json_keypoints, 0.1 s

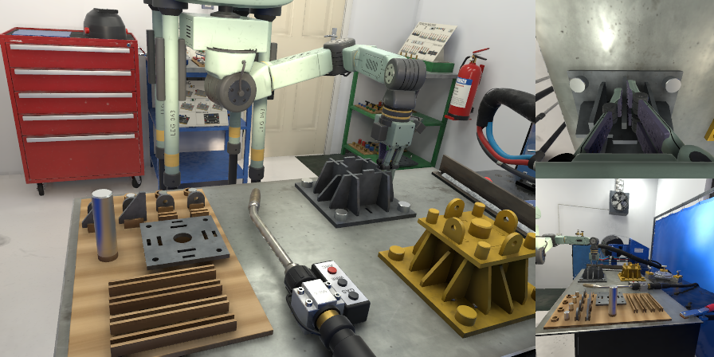R 551 295 64, 0 0 -100, 100 -1 0, 5. Base. Camera 1265 -314 432, -84 36 -40, 36 93 8
{"arm": {"points": [550.8, 295.7, 184.0, 538.1, 295.2, 64.0, 563.5, 295.0, 64.0]}, "base": [0.0, 0.0, 0.000]}

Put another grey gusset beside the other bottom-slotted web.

{"arm": {"points": [550.6, 292.6, 183.0, 540.6, 292.1, 63.0, 560.6, 291.9, 63.0]}, "base": [0.1, 0.0, 0.000]}
